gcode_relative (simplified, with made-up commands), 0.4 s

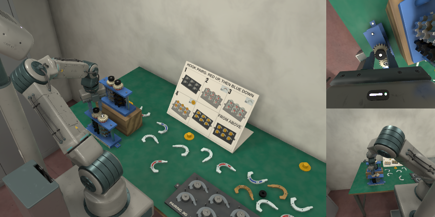R 340 415 984, 0 0 -100, 94 -33 0, 33. Base. Camera -274 -589 1971, 55 51 -66, 67 -74 -1

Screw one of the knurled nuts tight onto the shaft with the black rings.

G91 G1 X0.0 Y0.6 Z0.5 A0.0 B0.0 C0.8 S42.3
